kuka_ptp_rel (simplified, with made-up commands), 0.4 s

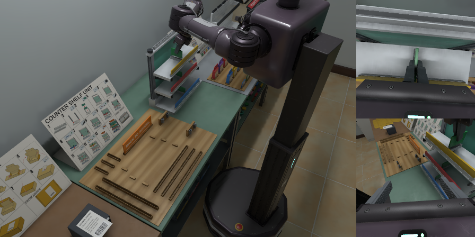R joints 81 82 -108 113 -28 34 45, 417 -187 313, 11 84 -54, 99 -14 0, 110. L joints 92 0 -106 63 -72 -12 168, 612 -12 298, 35 9 -93, 25 -97 0, 5. Torso joints 888. Base. Camera -381 1006 1137, 50 -52 -69, -72 -70 0

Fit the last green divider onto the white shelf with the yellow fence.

L: PTP_REL {A1 -1.00, A2 -0.20, A3 -0.42, A4 -0.61, A5 0.86, A6 -0.54, A7 -0.34}
L: GRIP(0.1)
